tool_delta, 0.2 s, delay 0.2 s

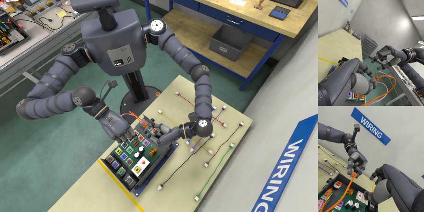R -155 562 151, 26 95 -20, 71 -33 -62, 22, tips 15 21 125, 15 73 125, 6 43 74, -10 40 66, -21 40 59. L -94 584 179, -84 22 50, 52 3 85, 4, tips 16 -32 124, 16 -58 126, 7 -45 62, -10 -43 56, -22 -42 51. Base. Camera 862, -7 90 43, 100 8 0

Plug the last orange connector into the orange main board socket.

R496500498498498499501t500500500i500500500m500500500r500500500l500500500 L496487513493513498496t501489497i502511496m500500500r500500500l500500500 B500500500
